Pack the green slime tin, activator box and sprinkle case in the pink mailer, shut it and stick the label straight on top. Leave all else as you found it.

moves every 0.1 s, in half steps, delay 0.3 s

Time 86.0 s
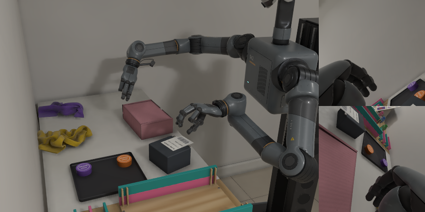C524 R464648610469595499495498400025t516526623i525568625m506567625r487540567e550607681 L526644528434568468562573530042t517482624i526424624m506424625r487460567e610649471

B462501491
B477501493
hold
hold
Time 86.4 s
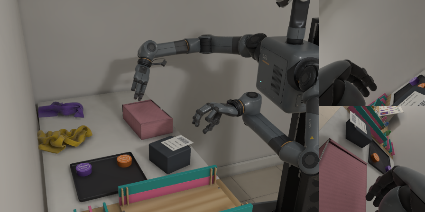C524 R484647612469595499496498400025t516526623i525568625m506567625r487540567e569607684 L546643531434568467561573530042t517482624i526424624m506424625r487460567e631649475

hold
hold
hold
hold
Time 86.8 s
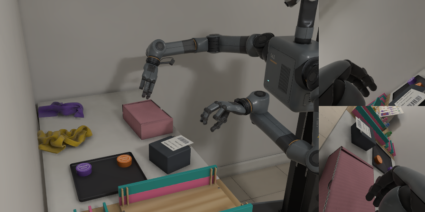C524 R486648615469595500494498400025t516526623i525568625m506567625r487540567e572607686 L547644533434569469562573529042t517482624i526424624m506424625r487460567e631649475

hold
hold
hold
hold
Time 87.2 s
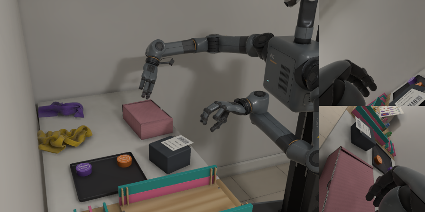C524 R487648614469595499495498400025t516526623i525568625m506567625r487540567e572607685 L548643533434568468562573529042t517482624i526424624m506424625r487460567e631649475

L492512515500494500500e492528531 B500500500
L478524533500488500500e481554567
L468536551500482500500e468564593
L463544557500478502500e472562609
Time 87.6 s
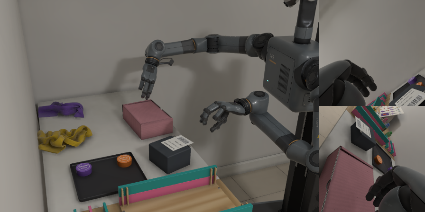C524 R486648614469595499495498400025t516526623i525568625m506567625r487540567e572607685 L548644533434568468562573530042t517482624i526424624m506424625r487460567e632649475

L462550547500480502500e493552602
L465552527500486500500e503532570
L474548505e504514528
L481538492
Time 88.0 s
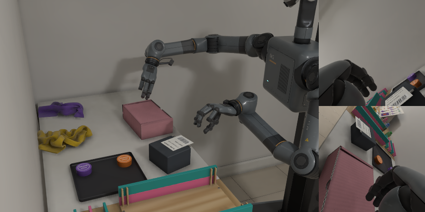C524 R486648614469595499495498400025t516526623i525568625m506567625r487540567e572607685 L541652543439568459556573539042t517482624i526424624m506424625r487460567e626664499

L490522489500500500500
hold
hold
hold
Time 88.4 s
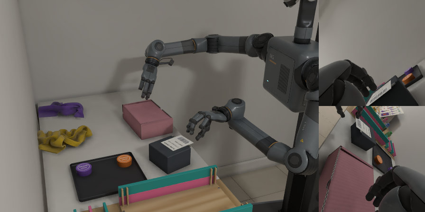C524 R486648614469595499495498400025t516526623i525568625m506567625r487540567e572607685 L536661544441568456554573541042t517482624i526424624m506424625r487460567e627666503

hold
hold
hold
L500498502
hold
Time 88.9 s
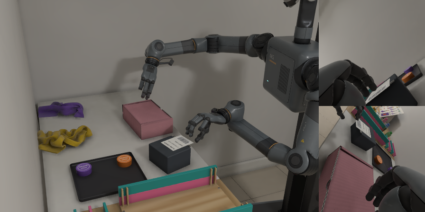C524 R486648614469595499495498400025t516526623i525568625m506567625r487540567e572607685 L536662544442568456554573541042t517482624i526424624m506424625r487460567e627666502

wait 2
L489498491t500495500i500504500m500505500
L478496485
L471496482t500495500i500504500m500505500
L473498479t500496500i500504500m500505500
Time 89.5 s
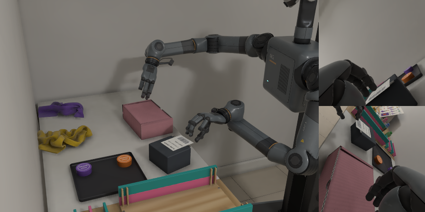C524 R486648614469595499495498400025t516526623i525568625m506567625r487540567e572607685 L536662544442568456554573541042t517482624i526424624m506424625r487460567e627666502

L473500479t500496500i500504500m500505500
L478500483t500496500i500504500m500506500
L487500490t500495500i500504501m500506500
Lt500496500i500504501m500506500
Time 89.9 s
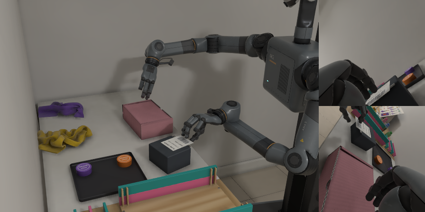C524 R486648614469595499495498400025t516526623i525568625m506567625r487540567e572607685 L530661540442568456555573541031t517477624i526429624m506430625r487460567e625665501

Lt500495500i500505500m500506500
Lt500495500i499507500m500506500
Lt500495500i499507500m500506500
Lt500495500i499507500m500501500
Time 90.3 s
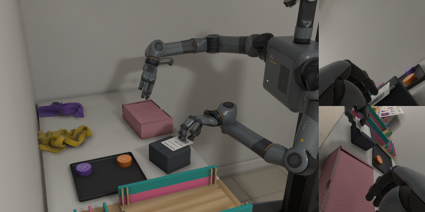C524 R486648614469595499495498400025t516526623i525568625m506567625r487540567e572607685 L527661538442568456555573541018t517471624i525434625m506439625r487460567e624664500

Lt500494500i499507500m500500499
Lt500493499i499507499
Lt501495498i500503498m500505498
Lt501492497i500505497m500506498r500500498
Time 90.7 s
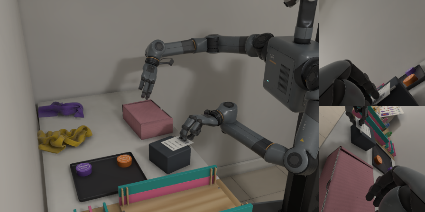C524 R487648614469595499495498400025t516526623i525568625m506567625r487540567e572607685 L527661538441568456554573541009t517467624i524442625m506441626r487460567e624664500

Lr500500497
R500500498 L498500498r500500497
R499500490500496500500 L496482497r500500497
R496500482500492500500 L493458495r500500497
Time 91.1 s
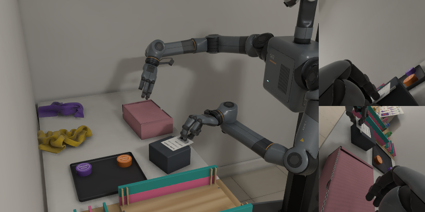C524 R487648614469595499495498400025t516526623i525568625m506567625r487540567e572607685 L527661538441568456554573541005t517465624i524444625m506442625r487460566e624664500

R495500476500490500500 L491434495t501495499i500504499r500500497e473490498
R496500470500486500500 L490418501m500502499r500500497e464486503
R495500466500484500500 L483416522500500502500t500495498i500503499m500503499e449488525
R495500462500484500500 L472426546501498504500t500494498i500504499m500504499r500499498
